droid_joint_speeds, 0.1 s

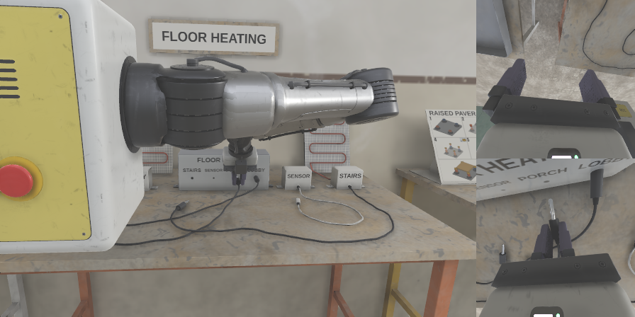R joints 99 69 -116 123 -120 60 -118, 479 -339 68, 42 1 -91, 2 -100 0, 14. L joints -8 120 23 123 122 -84 40, 363 364 318, 0 0 -100, 0 -100 0, 94. Torso joints 304. Base. Camera -403 -261 342, 97 -8 -23, -8 -100 2

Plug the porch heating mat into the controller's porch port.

[-0.09, -0.08, 0.03, -0.12, -0.07, -0.11, 0.11, 1.00, 0.00, 0.00, 0.00, 0.00, 0.00, 0.00, 0.00, 0.00, 0.000, 0.000, 0.000, 0.00]
